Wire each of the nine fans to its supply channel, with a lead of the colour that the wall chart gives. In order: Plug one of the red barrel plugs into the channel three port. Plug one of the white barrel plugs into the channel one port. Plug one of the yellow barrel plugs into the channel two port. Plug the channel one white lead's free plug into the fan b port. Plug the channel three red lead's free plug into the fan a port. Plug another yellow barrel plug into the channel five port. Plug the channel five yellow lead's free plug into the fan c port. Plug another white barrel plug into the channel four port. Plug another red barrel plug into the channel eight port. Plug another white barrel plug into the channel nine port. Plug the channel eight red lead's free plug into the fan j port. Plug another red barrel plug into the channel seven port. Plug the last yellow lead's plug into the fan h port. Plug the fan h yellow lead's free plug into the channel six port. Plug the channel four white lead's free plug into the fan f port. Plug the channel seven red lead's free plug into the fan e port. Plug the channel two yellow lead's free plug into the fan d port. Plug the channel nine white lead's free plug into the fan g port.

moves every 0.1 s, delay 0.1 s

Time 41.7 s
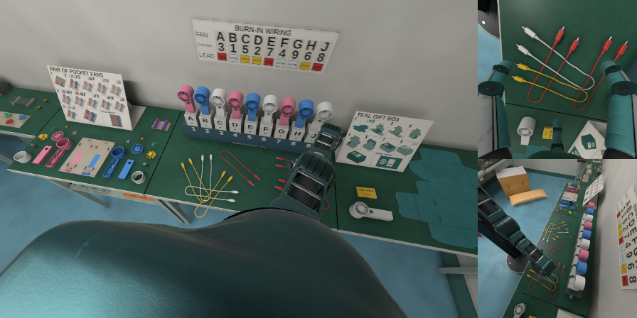C559 R572691339500600500544500590148t500416653i573542653m427542653e546608304 E526560

hold
R500504503503503500500t500506500i495497500m505497500
R500510507508507500500t500512500i490494500m510494500
R499514509515512499500t500511500i490494500m510494500
R497516511520516498500t500508500i491495500m509495500
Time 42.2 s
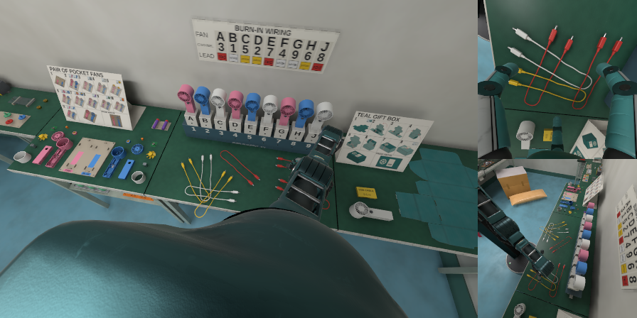C559 R572694342500600508550493586133t500425653i565537653m435537653e545611302 E526560

R494512507522518499500t500506500i491495500m509495500
R490504503522518499500t500505500i491495500m509495500
R486493496522517500500t500506500i491495500m509495500
R482483490521517501500t500507500i491495500m509495500
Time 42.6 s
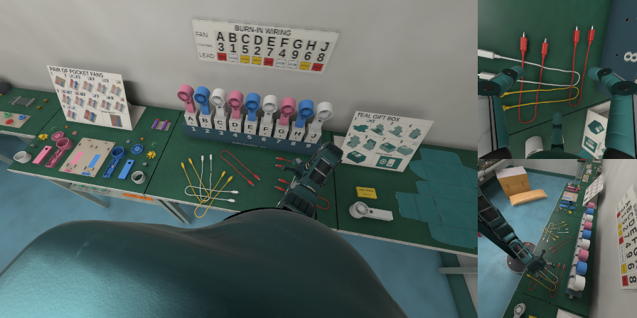C559 R569697345508593537570468564111t500434653i554531653m446531653e537629286 E526560

R479474483520518501500t500508500i490494500m510494500
R476466477520518502500t500508500i490494500m510494500
R473459473519518503500t500508500i490494500m510494500
R471454472519517504500t500508500i490494500m510494500
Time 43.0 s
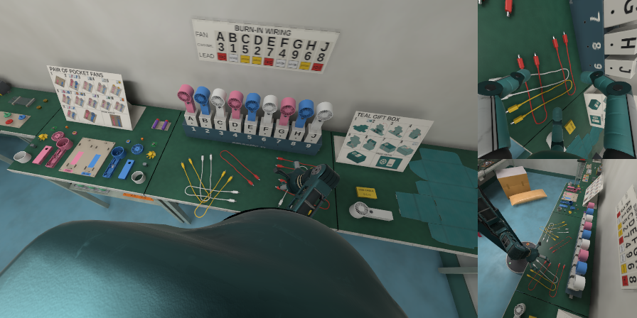C559 R560684338519579558584456532086t500443653i542524653m458524653e522642264 E526560

R472453472518517504500t500508500i489494500m511494500
R473454472517516504500t500510500i489494500m511494500
R477459475515514503500t500512500i489493500m511494500
R482468480512511503500t500512500i489493500m511494500
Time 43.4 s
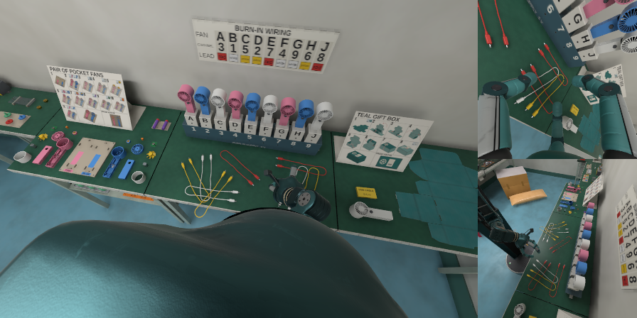C559 R548664326531564570590457500059t500455653i529517653m471517653e505646244 E526560

R489479488507507502500t500513499i494497499m505497499
R496491495503503501500t500513499i495497499m505497499
R500498500501501500500t500507499i498499499m502499499
Rt500507497i487492495m513492495
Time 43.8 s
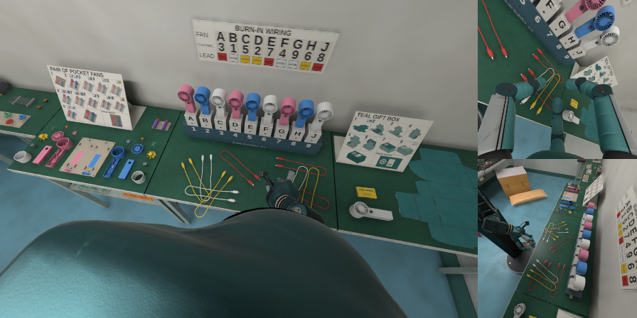C559 R544656322536558573591460488035t500472652i521512652m479512652e497645236 E526560

Rt500501500i499500500m501499500
Rt500502501
hold
Rt500503501 B500500502
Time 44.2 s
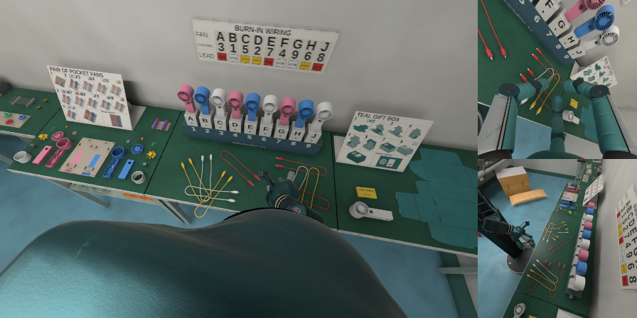C559 R544656322536558573590459487028t500475652i518510652m482511652e497645236 E526560

Rt500510496i486492493m514492493 B500500508
Rt500501500i501500500m499500500 B500500518
B500500528
R499500500t500496502 B500500538
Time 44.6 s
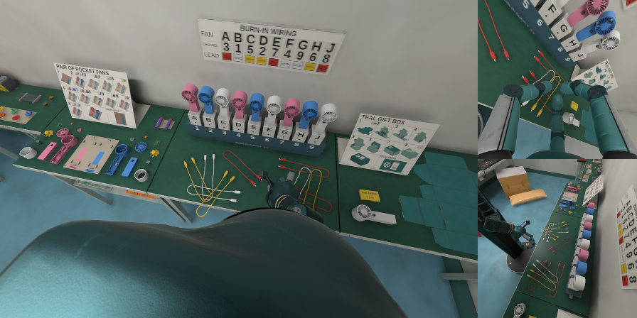C559 R544656322536558573590459487019t500480651i515508650m485508650e497645236 E526560

B500500547
R499500500 B500500555
B500500562
R499500501 B500500569
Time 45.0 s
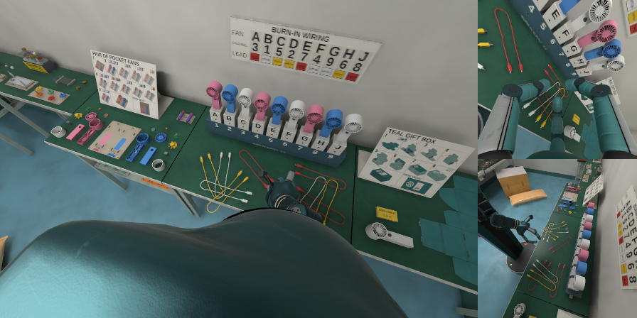C559 R544656322536558573590459487029t500477652i520511652m480511652e497645236 E526560

B500500574
B500500577
B500500580
B500500582
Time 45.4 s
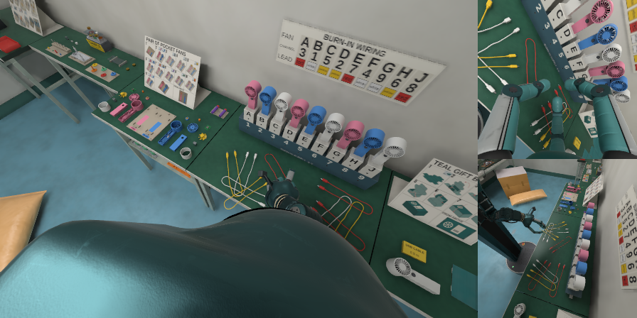C559 R544656322536558573590459487029t500477652i520511652m480511652e497645236 E526560

B500500583
B500500582
B500500580
B500500576
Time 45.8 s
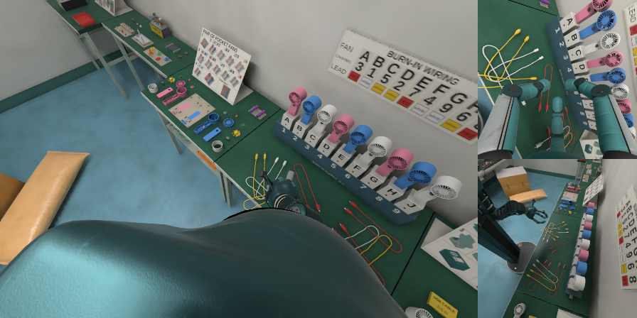C559 R544656322536558573590459487029t500477652i520511652m480511652e497645236 E526560

B500500571
B500500565
B500500558
B500500551
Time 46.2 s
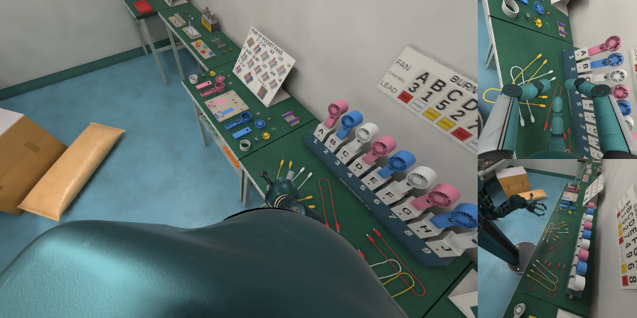C559 R544656322536558573590459487029t500477652i520511652m480511652e497645236 E526560

B500500543
R501500499 B500500533
B500500523
B500500514
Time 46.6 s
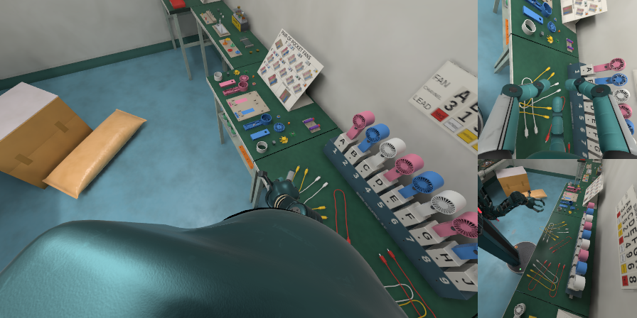C559 R544656322536558573590459487029t500477652i520511652m480511652e497645236 E526560

R501500500 B503500505
B514500500
B529500499
B543500500
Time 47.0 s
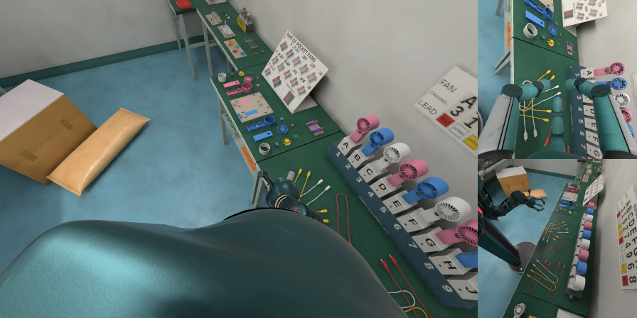C559 R545656322537558573590459487029t500477652i520511652m480511652e497645237 E526560

B549500500
B546500500
B535500500
B519500500
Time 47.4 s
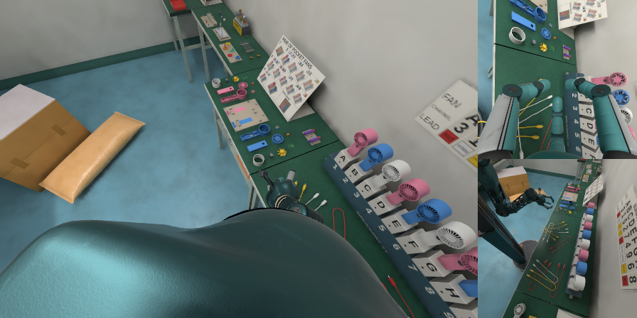C560 R544657321536559572591459488029t500477652i520511652m480511652e495645232 E526560

B505500496
B499500487
B498500474
B499500461
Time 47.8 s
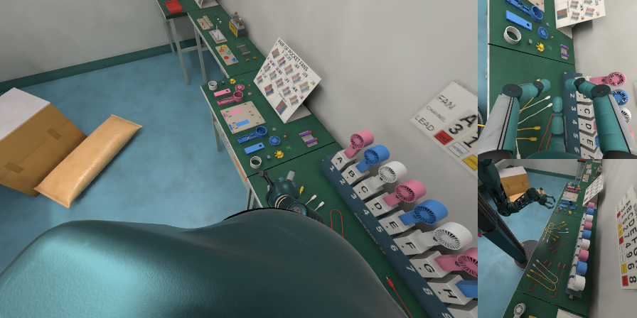C559 R544656322536558573590459487029t500477652i520511652m480511652e498645238 E526560

R503502503 B500500450
B501500441
B501500434
B500500428
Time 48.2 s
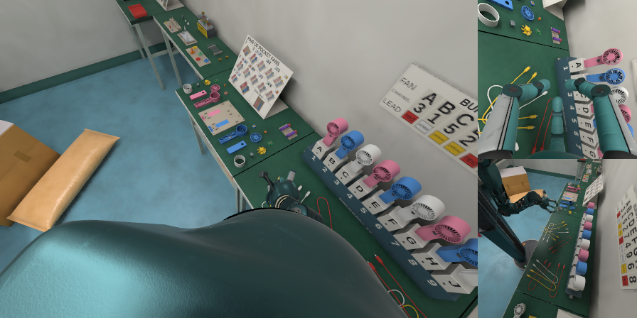C559 R544657321536558573590459487029t500477652i520511652m480511652e496645235 E526560

B499500423
B500500421
R501500501 B500500421
B500500424
